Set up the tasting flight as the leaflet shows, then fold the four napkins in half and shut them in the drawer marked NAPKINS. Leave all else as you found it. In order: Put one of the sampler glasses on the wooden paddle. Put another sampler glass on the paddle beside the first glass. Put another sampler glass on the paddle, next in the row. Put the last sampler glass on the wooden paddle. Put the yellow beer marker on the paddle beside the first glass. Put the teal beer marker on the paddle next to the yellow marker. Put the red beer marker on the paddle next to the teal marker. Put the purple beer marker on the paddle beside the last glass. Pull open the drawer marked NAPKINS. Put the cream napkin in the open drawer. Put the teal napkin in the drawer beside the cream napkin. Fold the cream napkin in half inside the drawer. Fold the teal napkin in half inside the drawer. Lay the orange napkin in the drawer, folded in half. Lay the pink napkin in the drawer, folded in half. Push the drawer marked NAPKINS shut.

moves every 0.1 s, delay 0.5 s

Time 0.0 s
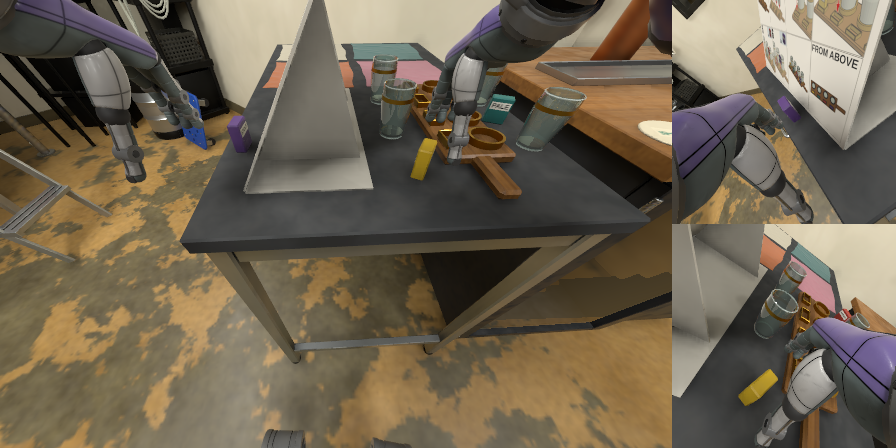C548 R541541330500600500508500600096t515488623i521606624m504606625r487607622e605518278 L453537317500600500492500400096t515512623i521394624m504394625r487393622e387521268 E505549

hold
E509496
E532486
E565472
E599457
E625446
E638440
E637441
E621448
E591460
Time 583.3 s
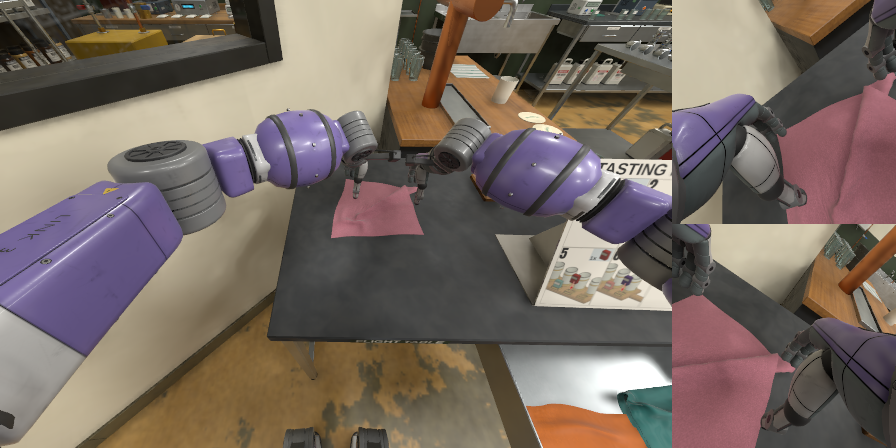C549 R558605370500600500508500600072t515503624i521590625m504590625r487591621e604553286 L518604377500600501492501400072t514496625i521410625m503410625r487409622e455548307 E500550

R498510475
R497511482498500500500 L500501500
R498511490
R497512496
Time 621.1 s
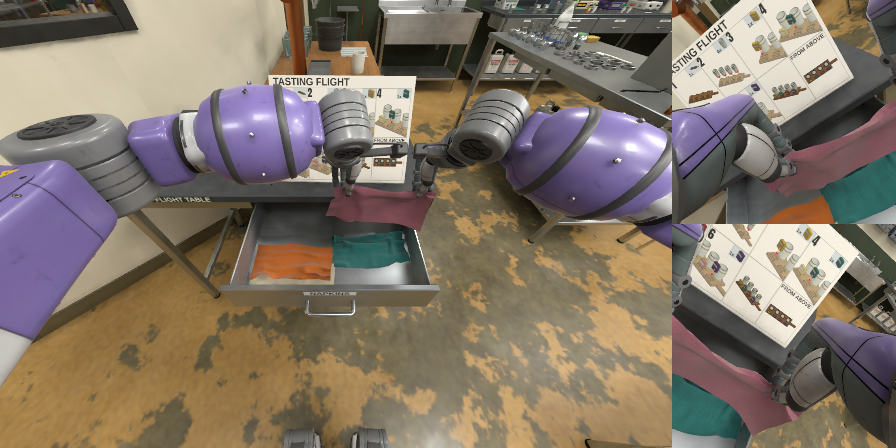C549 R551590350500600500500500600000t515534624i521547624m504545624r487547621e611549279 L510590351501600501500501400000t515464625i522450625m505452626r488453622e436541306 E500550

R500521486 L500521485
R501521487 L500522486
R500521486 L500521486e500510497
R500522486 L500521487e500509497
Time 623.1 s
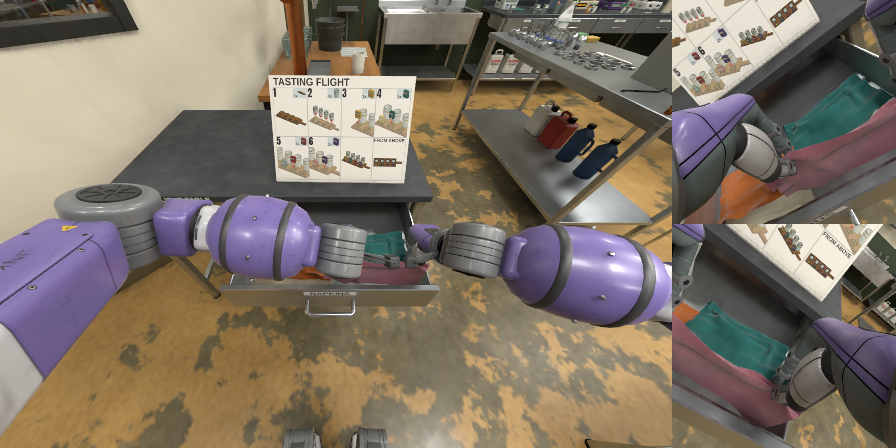C549 R549619326500600500499500600000t515534624i521547624m504545624r487547621e616559266 L509619325500600500501500400000t515464625i522450625m505452626r488453622e434559301 E500550

R500505497 L501505497
R501509495 L501509495
R501511495 L501512495
R501512496 L501513496
R501512497 L501513496e502505499
R501512498 L500512498e502503499
R500512499 L500512500e501504499
R500512501 L500513500
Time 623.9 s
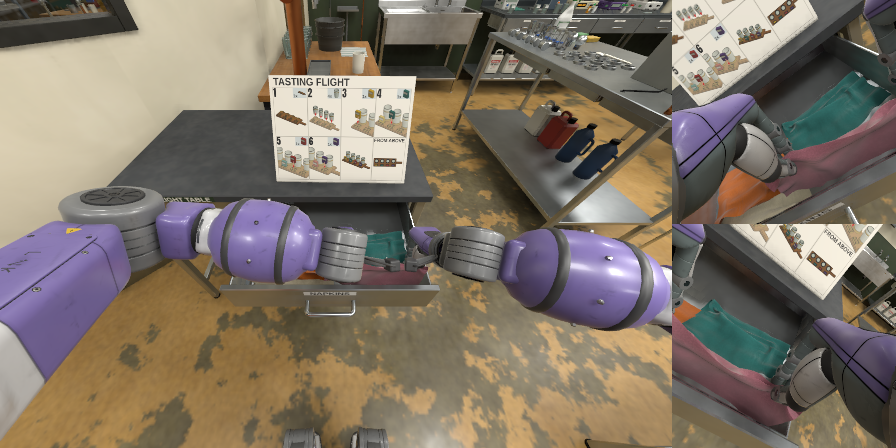C549 R549621325500600500499500600000t515534624i521547624m504545624r487547621e616559266 L509621324500600500501500400000t515464625i522450625m505452626r488453622e435560300 E500550

R500512502 L500513501
R500510505 L500512504
R499509507 L500512506
R500509510 L500511509
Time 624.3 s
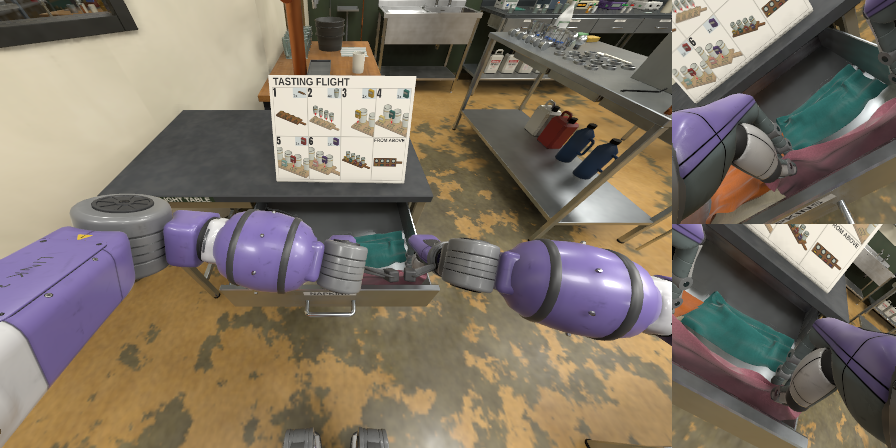C549 R550626323500600499499501600000t515534624i521547624m504545624r487547621e616561265 L509627323500600500501500400000t515464625i522450625m505452626r488453622e435562300 E500550

R500507512 L500509511
R500504514499500500500 L500506513499500499500
R500502515e495498510 L500503515
R501501516499500500500 L499502517498500500500
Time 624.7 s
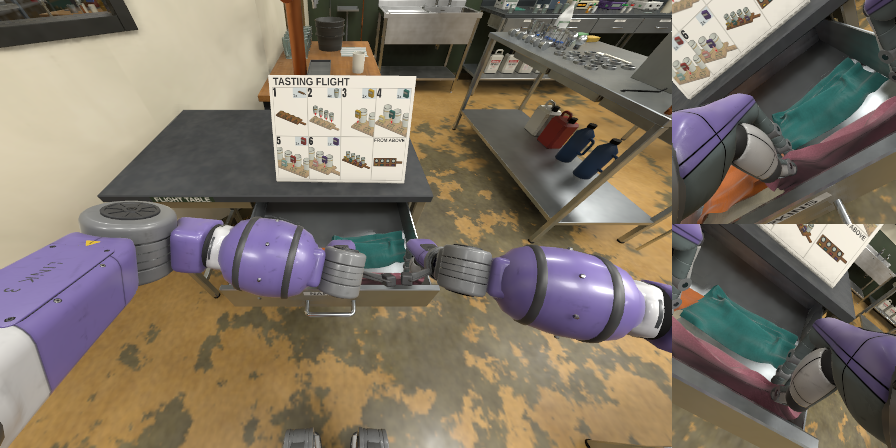C549 R550631324500600500499500600000t515534624i521547624m504545624r487547621e615563265 L509632324500600500501500400000t515464625i522450625m505452626r488453622e436565299 E500550

R500502515498500500500 L500502517e504494504
R500502516498500500500 L500502517498500500500
R500501515498500500500 L500501516498500500500
R500501513 L500501513
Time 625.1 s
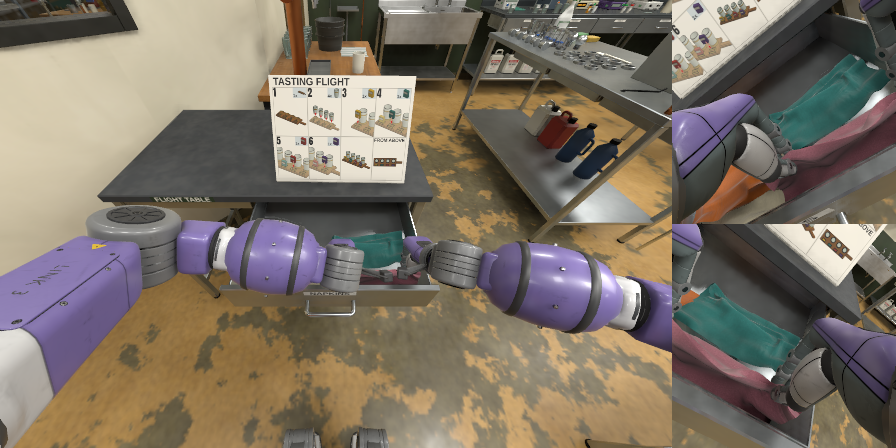C549 R550634329500600499499501600000t515534624i521547624m504545624r487547621e613565267 L509636328500600499501499400000t515464625i522450625m505452626r488453622e437566298 E500550

R500501509 L500501509
L500500505
L500500502
R500500500 L500500500
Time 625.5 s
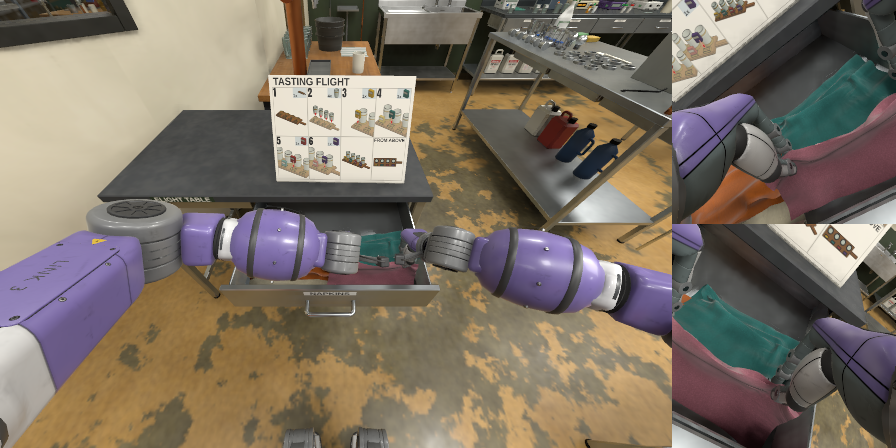C549 R550635336500600496499504600000t515534624i521547624m504545624r487547621e610565272 L509637336500600496501496400000t515464625i522450625m505452626r488453622e438564300 E500550

hold
hold
R500502503499500500500 L500501502499500500500
R500504506 L500503505
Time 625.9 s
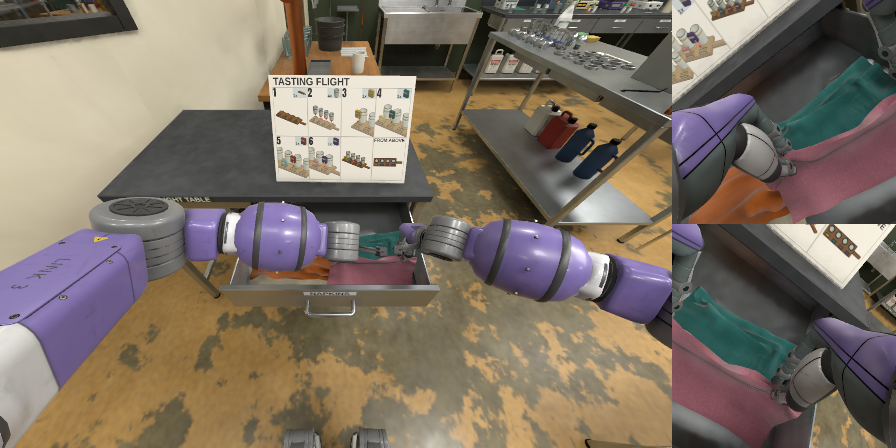C549 R550635339500600495499505600000t515534624i521547624m504545624r487547621e609565273 L509637339500600495501495400000t515464625i522450625m505452626r488453622e439564300 E500550

R500505509499500500500 L500505509499500500500
R500507511499500500500 L500507511499500500500
R500508513499500500500 L500507511499500500500
R500508513498500500500 L500507511498500500500
R500508513 L500507511
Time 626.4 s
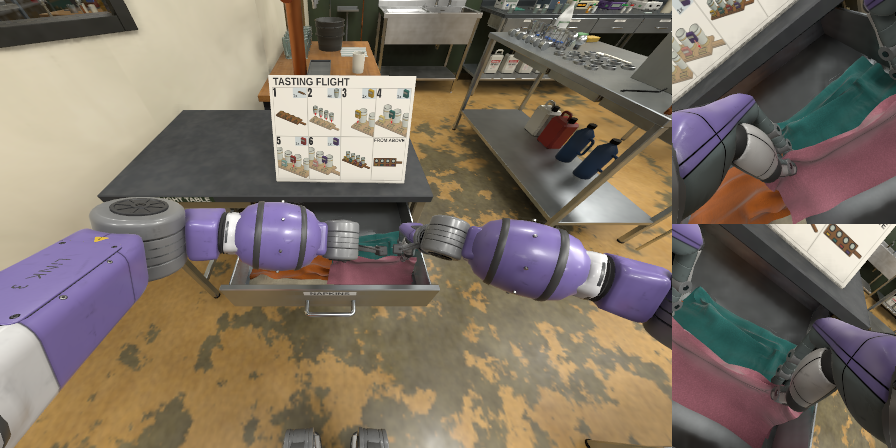C549 R550636340500600494499506600000t515534624i521547624m504545624r487547621e608565274 L509637340500600495501495400000t515464625i522450625m505452626r488453622e439564300 E500550

R499508512499500500500 L500507511499500499500
R500508511499500500500 L500507510499500499500
R500508510499501500500 L500506509499500500500e507498502
R501509509499501500500 L500507509499500500500
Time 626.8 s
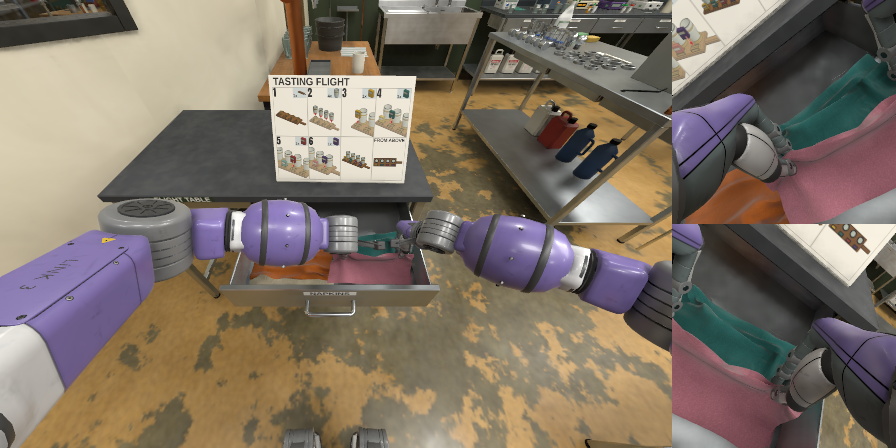C549 R550639344500600493499507600000t515534624i521547624m504545624r487547621e606566276 L509640344500600493501493400000t515464625i522450625m505452626r488453622e441565300 E500550

R500509509499500500500 L500507509498500500500
R500509509498500500500 L500508509
R499508509 L500507508499500500500
R501507507499500500500 L500506507499500500500
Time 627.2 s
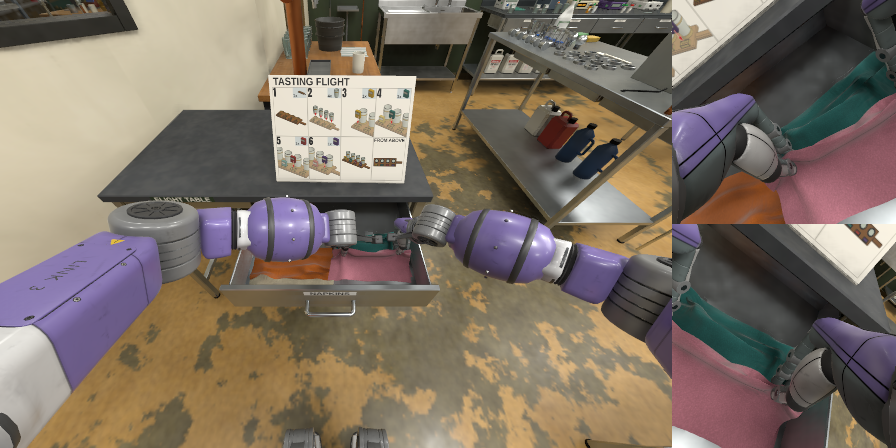C549 R550642350500600490500510600000t515534624i521547624m504545624r487547621e602568280 L509643348500600490500490400000t515464625i522450625m505452626r488453622e444565300 E500550

R500507506499500500500 L500505505498500500500
R500505505499500500500 L500505504
R500504503 L500504503
hold
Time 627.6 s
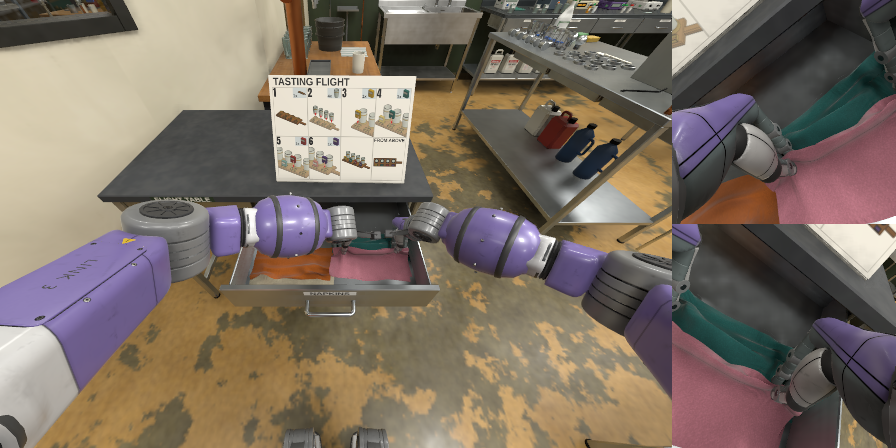C549 R550646353500599488500512599000t515534624i521547624m504545624r487547621e598569282 L509646352500599488500488401000t515464625i522450625m505452626r488453622e447566300 E500550

hold
R500500500
hold
hold
